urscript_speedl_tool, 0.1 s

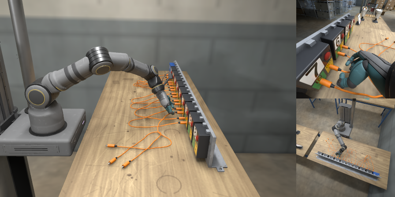R 139 508 1027, 59 79 18, -2 24 -97, 15, tips 14 20 91, 14 59 92, 6 36 59. Base. Camera 1422, 1 40 92, 100 -3 0

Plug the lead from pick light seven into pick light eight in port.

speedl(in_tool([-0.096, -0.029, -0.245, 0.00, 0.00, 0.00]), a=5)
rq_move(182)
set_thumb([0.000, 0.000, 0.000])
set_index([0.000, 0.000, 0.000])
set_middle([0.000, 0.000, 0.000])
set_base([0.000, 0.000, 0.00])
